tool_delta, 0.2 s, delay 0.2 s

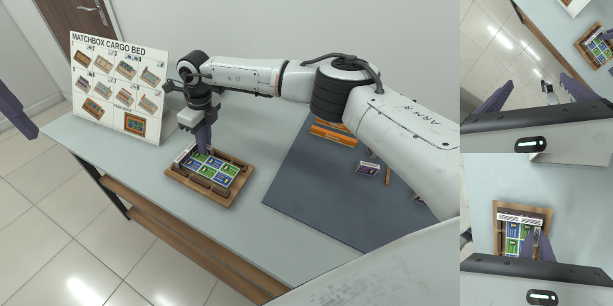R -77 480 453, 0 100 0, 50 0 86, 14. L -379 222 223, 0 100 0, 93 0 38, 128. Base. Head -22 48. Camera 529, 0 74 67, 100 0 0

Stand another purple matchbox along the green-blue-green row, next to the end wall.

R501501502500500500505 L500500500 B500500500 E499500
